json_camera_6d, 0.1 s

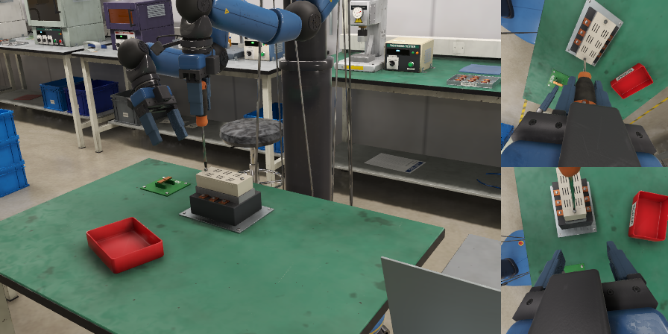R -195 -73 1305, 41 91 -10, -60 18 -78, 76. L -112 -134 1216, 3 93 37, -31 36 -88, 32. Base. Camera 560, -5 -93 -36
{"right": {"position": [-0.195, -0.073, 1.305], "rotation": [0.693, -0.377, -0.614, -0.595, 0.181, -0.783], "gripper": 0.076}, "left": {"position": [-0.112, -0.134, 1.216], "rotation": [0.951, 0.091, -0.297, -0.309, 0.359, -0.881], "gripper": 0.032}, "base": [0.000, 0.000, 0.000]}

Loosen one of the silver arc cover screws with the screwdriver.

{"right": {"position": [-0.195, -0.074, 1.305], "rotation": [0.693, -0.377, -0.615, -0.596, 0.181, -0.782], "gripper": 0.076}, "left": {"position": [-0.112, -0.135, 1.217], "rotation": [0.701, 0.250, -0.668, -0.713, 0.289, -0.639], "gripper": 0.000}, "base": [0.000, 0.000, 0.000]}
